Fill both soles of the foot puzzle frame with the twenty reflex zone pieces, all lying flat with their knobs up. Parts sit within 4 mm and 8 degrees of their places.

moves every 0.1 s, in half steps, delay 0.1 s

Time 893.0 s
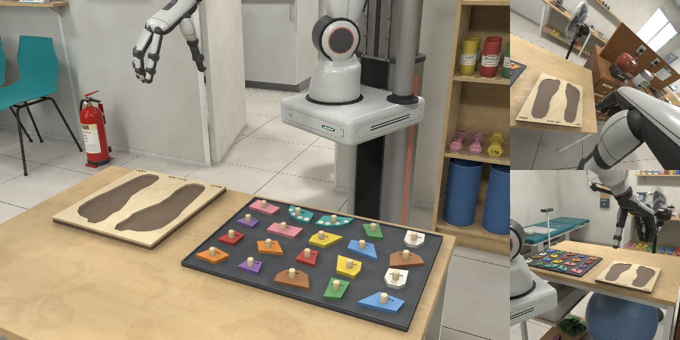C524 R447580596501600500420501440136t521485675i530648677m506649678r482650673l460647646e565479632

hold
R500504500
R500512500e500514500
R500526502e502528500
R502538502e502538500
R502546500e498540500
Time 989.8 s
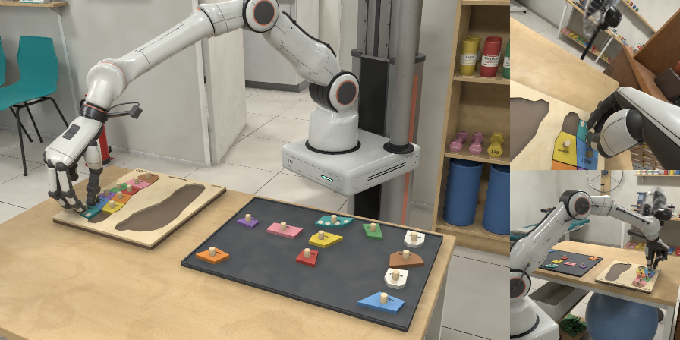C524 R397639525502600502434502425013t521549677i534583678m509584678r486558591l470555583e501543600

R518464496r500499502
R536458492500498500500i500501500
R562464488500496500500m500501500
R584478482500496500500t501500500
R598490478500496500500
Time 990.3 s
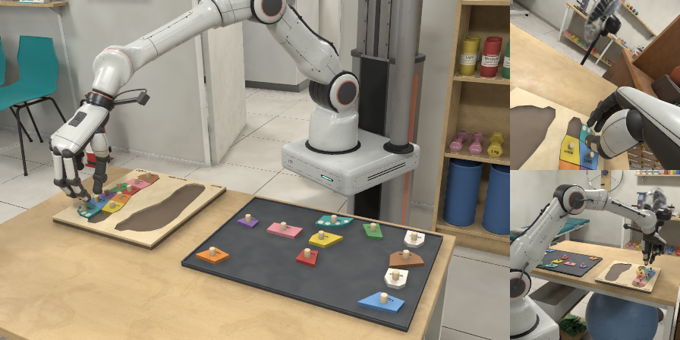C524 R405630523502600501435502424016t521548677i534585678m509585678r486557594l470555585e507537602

R604496476500496500500
R608500476500496498500
R606498476500494498500
R604498476
R606498476500496498500
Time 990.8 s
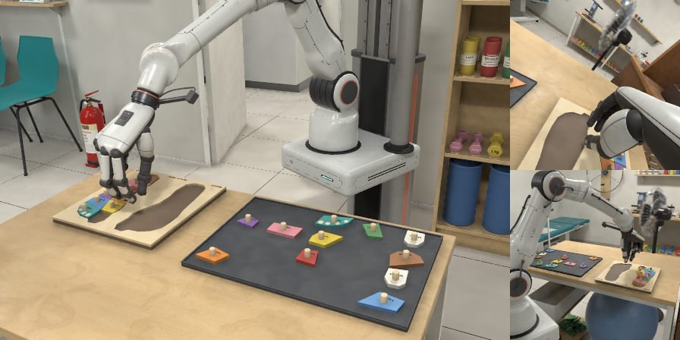C524 R433629517501600501438501422016t521548677i534585678m509585678r486557594l470555585e524526605

R608500476502496498500
R606498478500496498500
R606498476500494498500
R606498476
R606498478500496498500
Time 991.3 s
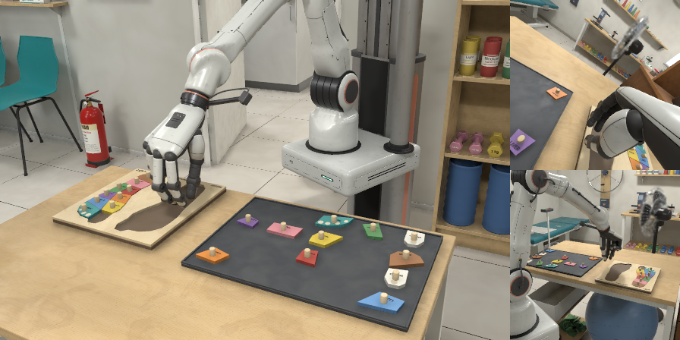C524 R462629510500600501441501419016t521548677i534585678m509585678r486557594l470555585e539521610

R608498478500494498500
R606498476
R606498476500496498500
R608498476500496498500
R606500478500496498500
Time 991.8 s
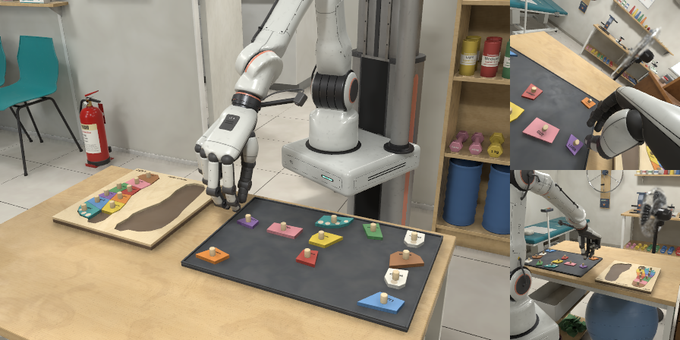C524 R491629503500600501444500417016t521548677i534585678m509585678r486557594l470555585e548518614

R608500476500494498500
R608500476
R608498476500496498500
R606498478498496498500
R608500478498494498500
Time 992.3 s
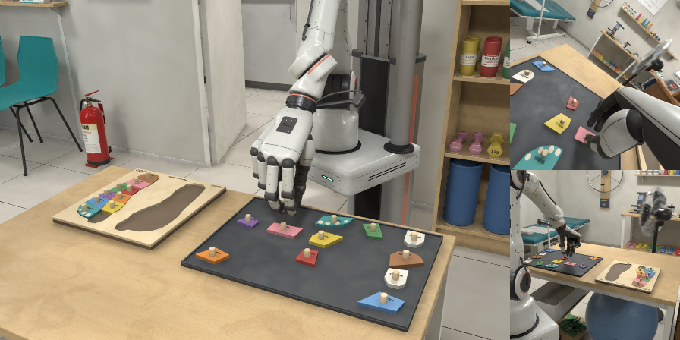C524 R520629496499600501447500415016t521548677i534585678m509585678r486557594l470555585e554517616

R604500478500494496500
R606500478
R606500478500496498500
R606500476500494498500
R602498478500494498500
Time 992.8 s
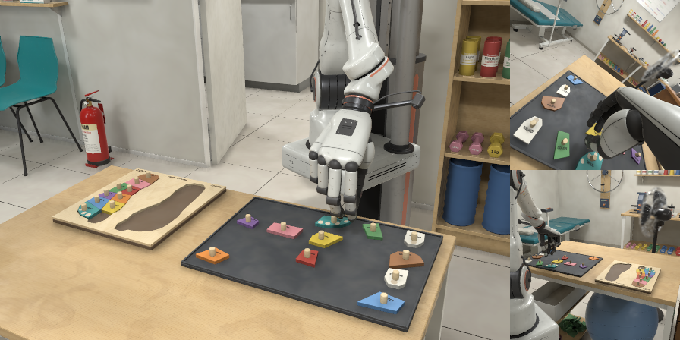C524 R549629490499600500450500413016t521548677i534585678m509585678r486557594l470555585e558518613

R596500480
R586502482500496498500
R570508486500496498500
R552512488498496498500
R532518494
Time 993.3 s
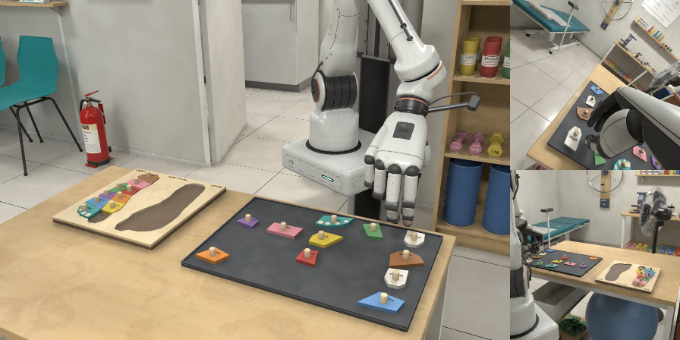C524 R574630484499600500453500412016t521548677i534585678m509585678r486557594l470555585e563520605

R516518498
R506510500
hold
hold
hold
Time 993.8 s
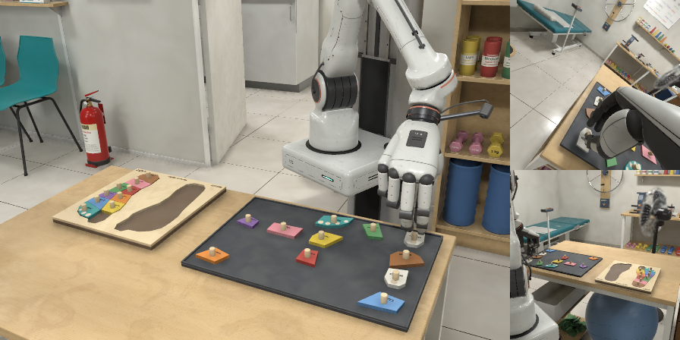C524 R579634483499600500454499411016t521548677i534585678m509585678r486557594l470555585e565521603

hold
hold
R498498502
R496498502
hold
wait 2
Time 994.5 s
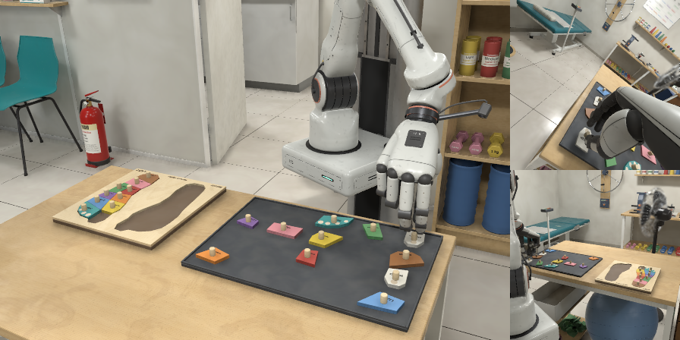C524 R578634483500600499454499411016t521548677i534585678m509585678r486557594l470555585e565521603

R500514502
R500528502t500504500i500497500m500497500
R500528502t500506500i500495500m500495500
R500518502500500500500t500506500i500495500m500495500
Rt500506500i500494500m500494500
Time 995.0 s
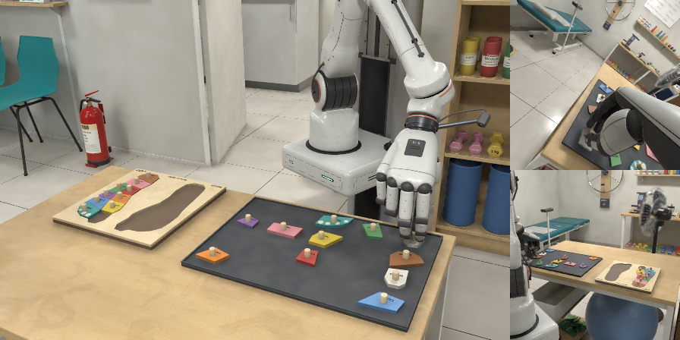C524 R578639483500600500454500411008t522552677i534581678m509582678r486557594l470555585e565522601

Rt500505500i500495500m500495500
R500498502t500501500i500494500m500499500
R500498502t500504498i499499499m500499498r500501499l501500499
R498488502r500501497l501501497
R494476502t500506499i499498499m500496499r500500496
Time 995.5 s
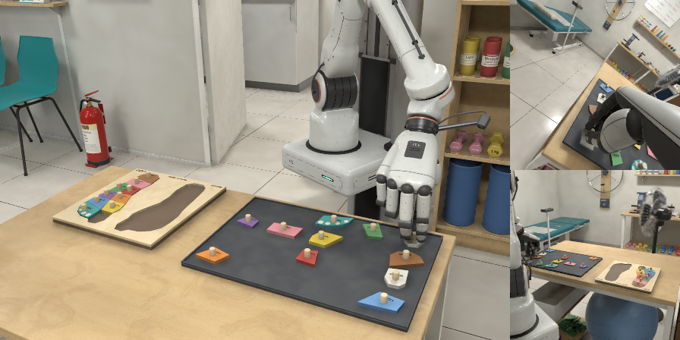C524 R578639483500600500454500411001t522555677i534577678m509579678r486557593l470555584e566522600

R482462504r500500496l500501497
R466456508
R440462512r499501498l500500498
R414474516
R400488520
